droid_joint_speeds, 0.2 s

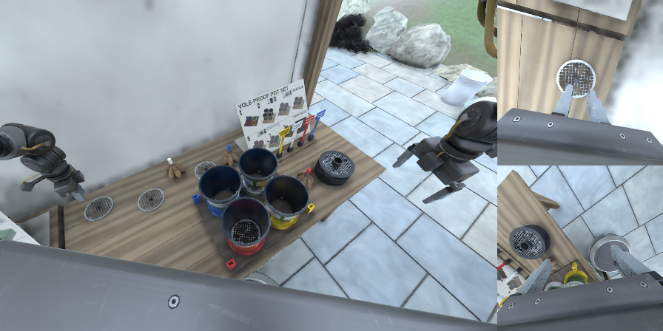R joints 125 -8 131 115 45 17 58, 460 -409 317, 0 0 -100, -94 -34 -1, 110. L joints 85 73 -123 68 -60 5 40, 361 713 111, -11 12 -99, 75 66 0, 28. Torso joints 824. Base. Camera 122 11 751, 60 9 -80, 14 -99 0

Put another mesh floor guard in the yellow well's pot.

[0.01, 0.00, -0.01, 0.03, 0.00, -0.02, -0.03, 0.00, -0.50, -0.20, 0.02, -0.27, 0.44, 0.14, 0.08, 0.75, 0.002, 0.000, 0.000, 0.00]
